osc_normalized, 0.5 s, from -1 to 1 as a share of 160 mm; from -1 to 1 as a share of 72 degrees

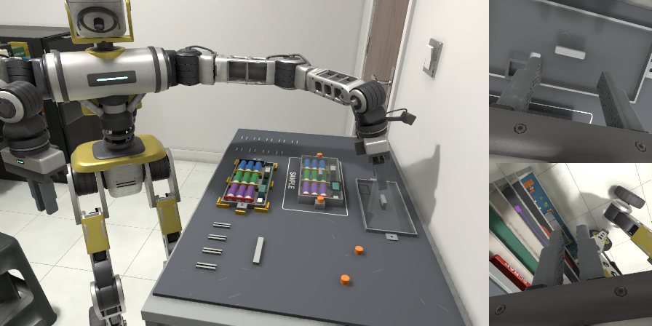R 400 -179 120, 0 0 -100, -77 -64 0, 15. L 535 547 90, 16 25 -96, 83 -56 0, 60. Base. Camera 1091 -77 516, -81 38 -45, 42 91 1

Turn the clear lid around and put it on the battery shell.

[0.000, 0.000, 0.000, 0.000, 0.000, 0.000, 0.73, 0.016, 0.034, -0.049, 0.000, 0.000, 0.000, -0.09, 0.000, 0.000, 0.000]
